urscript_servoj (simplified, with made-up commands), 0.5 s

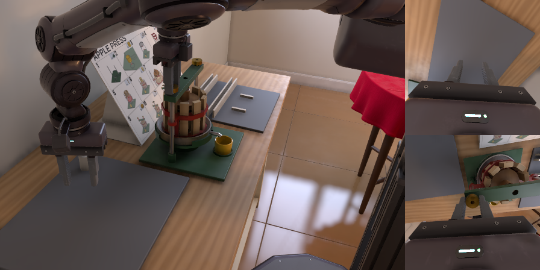R joints 96 -2 -107 72 -75 10 162, 492 62 244, 0 0 -100, 4 -100 0, 29. L joints 96 49 -125 76 -61 11 53, 533 375 164, 0 0 -100, 91 42 0, 42. Torso joints 822. Base. Camera 99 827 663, 31 -78 -55, -92 -40 5
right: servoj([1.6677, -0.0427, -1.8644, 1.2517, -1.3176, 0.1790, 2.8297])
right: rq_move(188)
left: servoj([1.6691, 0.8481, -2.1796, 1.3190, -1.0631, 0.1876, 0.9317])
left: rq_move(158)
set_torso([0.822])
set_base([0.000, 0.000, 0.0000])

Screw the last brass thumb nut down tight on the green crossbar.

right: servoj([1.6716, -0.0461, -1.8697, 1.2497, -1.3156, 0.1857, 2.7950])
right: rq_move(152)
left: servoj([1.6685, 0.8474, -2.1797, 1.3176, -1.0627, 0.1883, 0.9311])
set_base([0.000, 0.000, 0.0002])
